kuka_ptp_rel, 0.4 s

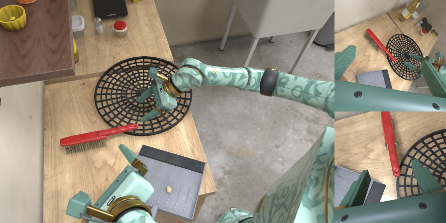R joints 56 24 -46 91 -150 75 -20, 608 -58 1047, 52 52 -68, 71 -71 0, 70. L joints 76 66 -38 129 100 -86 -96, 480 235 1293, 76 -38 -53, -19 -91 38, 110. Torso joints 390. Camera 282 342 1817, 27 -47 -84, -85 -53 2

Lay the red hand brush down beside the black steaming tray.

END
